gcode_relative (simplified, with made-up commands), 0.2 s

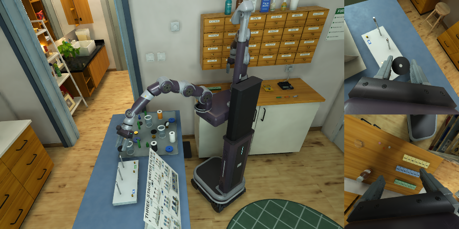R 299 -367 303, 0 0 -100, 0 100 0, 94. L 104 828 208, -21 58 -79, 94 34 0, 48. Base. Camera -868 1027 1111, 69 -42 -59, -56 -83 -6

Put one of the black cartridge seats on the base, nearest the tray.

T2 G91 G1 X-7.9 Y14.8 Z-8.3 A-0.2 B0.3 C0.9 S43.9
